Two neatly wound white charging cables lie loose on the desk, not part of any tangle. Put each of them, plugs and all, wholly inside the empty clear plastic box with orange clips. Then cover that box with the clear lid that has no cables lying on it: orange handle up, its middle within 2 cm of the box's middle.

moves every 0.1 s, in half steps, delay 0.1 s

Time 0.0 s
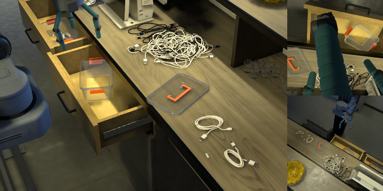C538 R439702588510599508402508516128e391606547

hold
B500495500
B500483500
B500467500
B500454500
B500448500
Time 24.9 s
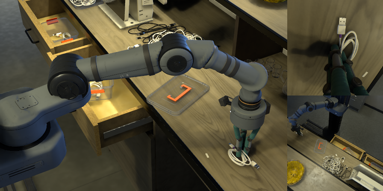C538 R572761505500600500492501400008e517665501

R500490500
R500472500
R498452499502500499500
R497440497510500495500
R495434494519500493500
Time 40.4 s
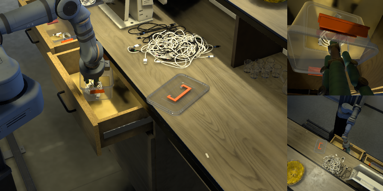C538 R438791647489584553456544422030e430673596

R503476489
R503456484
R500442485500500500503
R499430489500500500512
R496418499
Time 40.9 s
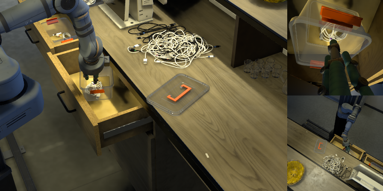C538 R438782644489584553456544422031e429665593

R494412506499500502513
R493406510
R493410510499500502511
R495422509
R496442507
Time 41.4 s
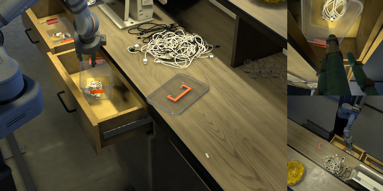C538 R437755645490584553455544422056e422639590

R498470506
hold
hold
hold
hold
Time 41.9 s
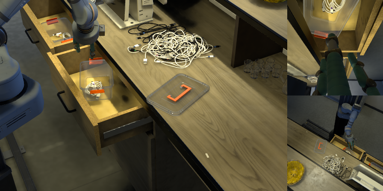C538 R436750646489584553455543422056e422636590

R527490485502492494511
R557480471504486487526
R576472463505484483500
R586468457504480478536
R589470454504478478500e529492459
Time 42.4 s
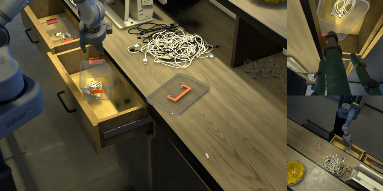C538 R447746640492584554466549420069e426634585

R590472450504478478531e532498457
R589478448503478478500e536498463
R590482444501478475500
R587488441501476475500
R584492438501476477500
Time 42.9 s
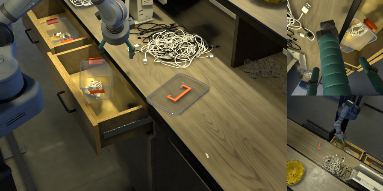C538 R472739627498583556496556417109e436633575

R585494434501476475500
R583498433499476475500
R579500432497476476500
R579502432496474478500
R578506430492474479500
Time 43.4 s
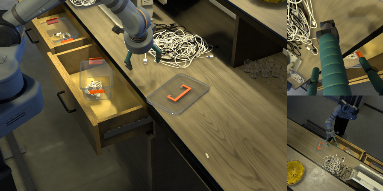C538 R497737607504583556532551420108e452638562

R575510427487474479500
R567512431484474483500
R560514433481474486500
R553518437478476489500
R545520441474478490500
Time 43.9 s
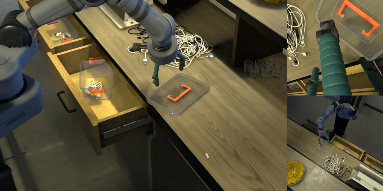C538 R515740589505588547557536426108e462642556

R540520443471480491500
R537518447473480494500
R531518453476484495500
R524514463481488494500
R515506479489492497500
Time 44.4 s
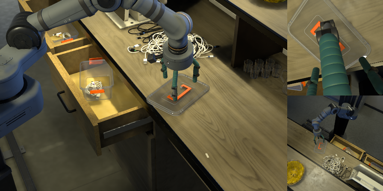C538 R526746574504597525573514433108e471646555

hold
hold
hold
R512514502492500506500
R525528501484500510500
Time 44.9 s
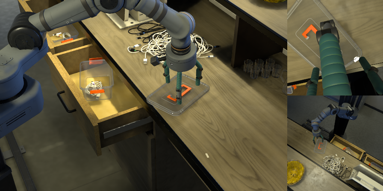C538 R528746571505598520576510435108e472647556

R531534501482500511500
R525530501484500512500
R516528501489500507500
R511530499495500503500
R504528499498500501500
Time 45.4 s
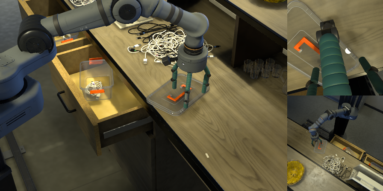C538 R534755572494600506575508434108e485661560

R502526501
R499516502
hold
hold
hold
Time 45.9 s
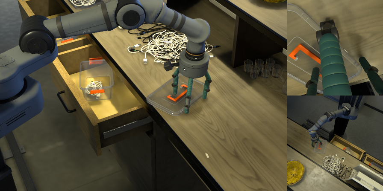C538 R535760572494600505575508434108e486663560

hold
R500500500500500500471
hold
hold
hold
hold
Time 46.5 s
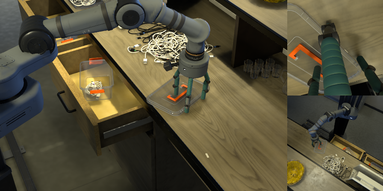C538 R535760572494600505575508434091e486663560

hold
hold
hold
R500488500
R500466500
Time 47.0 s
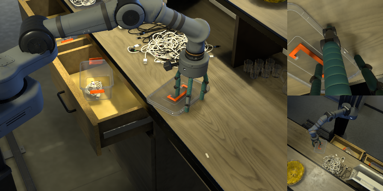C538 R535760572494600505575508434087e486663560

R500446500
R500436500
R500448500
R500474500
hold
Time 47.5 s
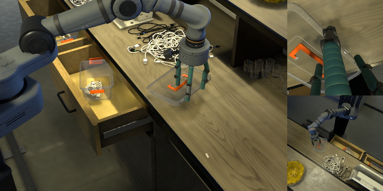C538 R535747572495600505575507434087e484655559

hold
hold
hold
R483498507506508502500
R464496514511518503500
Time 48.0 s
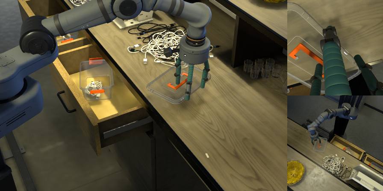C538 R534746572494600505574508434087e484654559

R451494518515524507500
R441492522514528508500
R441494524516530509500e457476497
R440494526517530507500
R438492525516530509500
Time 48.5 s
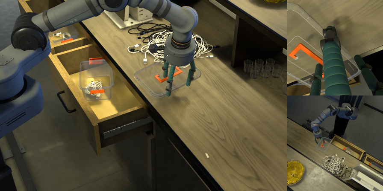C538 R520745577492597522554523419087e475647558

R439492523516530509500
R441492524516530509500
R438492525515530511500
R437490527515532511500
R437490529513532512500
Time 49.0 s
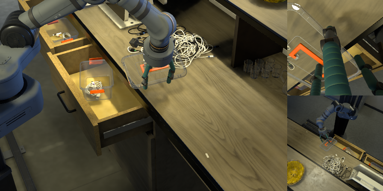C538 R501742585494591541522541412087e459638556

R436490531510530514500
R438490533508530515500
R438488533505530516500
R438486533505530518500
R437486535502528520500
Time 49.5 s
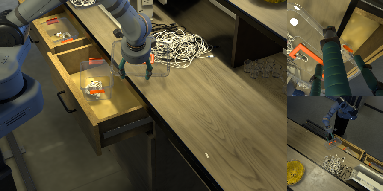C538 R484739594495587549489548413087e447632558

R436486537502528521500
R440486538499526523500
R442486539497526524500
R442488541495526524500
R441490543493526523500
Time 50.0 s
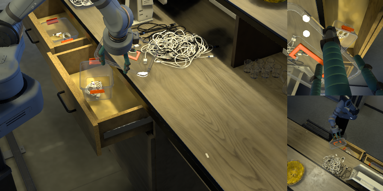C538 R468735603490587549459542419087e439627563

R441492543492526520500
R440494545490526520500
R440498546487526517500
R441502549483528514500
R443504550482528511500e448490541
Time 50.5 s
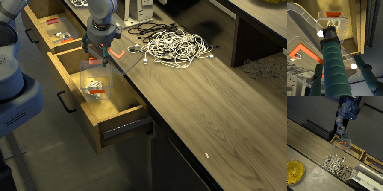C538 R452734615486589543433523429087e429622572

R445506550483528509500e450496541
R446508548481528509500
R446510548479528506500
R449514549478528504500
R449514549478526504500
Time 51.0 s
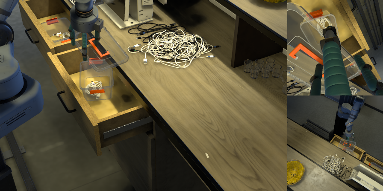C538 R436737629488595528415505447087e416621584

R449516549475526505500
R449516549476526503500
R449516549476526503500
R448516547478526504500
R450518547478526504500
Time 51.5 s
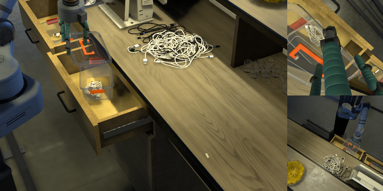C538 R421741642489599507405492469087e407626600

R452524546478526504500
R461538538480522502500
R472554529486516504500
R487566517493508504500
R500570506499502504500
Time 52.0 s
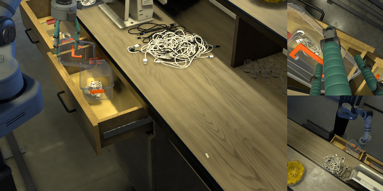C538 R410752652486598490402485490087e404640616

R505572504
R507568504501500502500
R520554510501500496500
R537538517503500490500
R542526519505500489500
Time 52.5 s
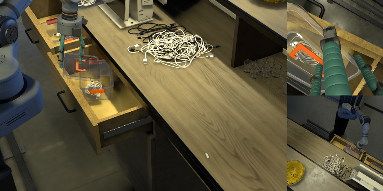C538 R414770654486598489402485490087e408655623

R542522521505500489500
R542518519507500492500
R539516516506500494500
R538516514506500495500
R533516514505500497500
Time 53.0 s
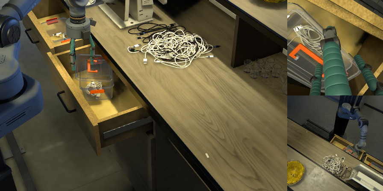C538 R425776659493600494401492490087e412662624

R520518508
R505518504502500499500
R495512494
R493504489501500498500
R490502486499500498500
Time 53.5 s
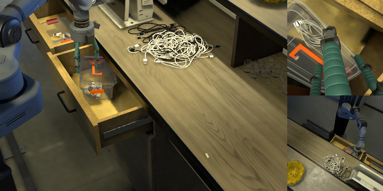C538 R428780660494600496401494490087e415666624

R490504484499500496500
R491512487501500490500
R494520494502502486500
R494522498505500485500
R496520501506500487500
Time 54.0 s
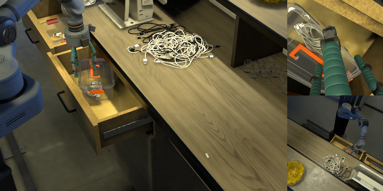C538 R426783657503600499400503491087e410664624

R498512501504500493500
hold
hold
hold
R500502500500500500510
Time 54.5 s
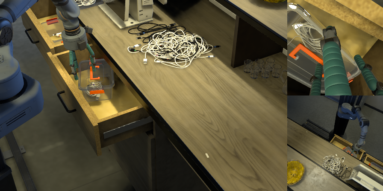C538 R425785658507600501401507490087e406665623

R500502500500500500509
hold
R500500500
R500488500
R502466501
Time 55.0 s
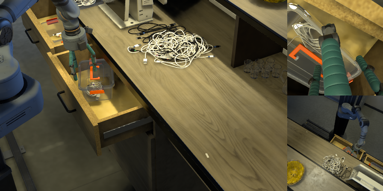C538 R425785657507600501401507490096e406665624

R504446501
R506434502501500502500
R504428501505500506500e501444475
R502426499509500511500e509438465
R497426495515500519500e523436459
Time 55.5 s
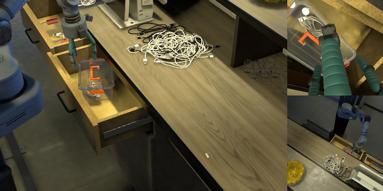C538 R426768658504600505401505490096e406653619

R498426493520500525500
R496426493523498528500
R496428493523498528500
R495434494522500525500
R495446496516500522500
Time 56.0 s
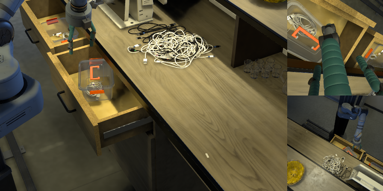C538 R425748656482595524402485488096e413636607

R497464497512500516500
hold
hold
hold
hold
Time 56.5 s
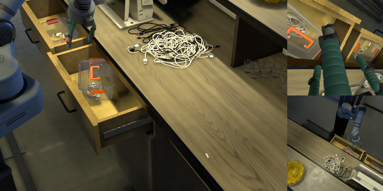C538 R425741656474591531404477487096e417633601

hold
hold
hold
hold
hold
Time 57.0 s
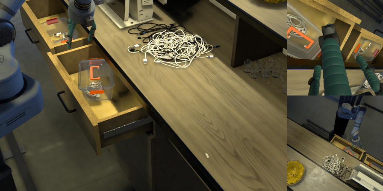C538 R425741656474591531404476487096e417633601

hold
hold
hold
hold
hold
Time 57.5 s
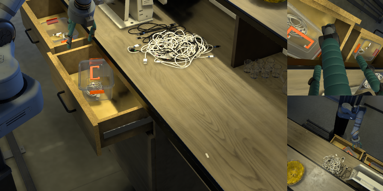C538 R425741656474591531404476487096e417633601

done
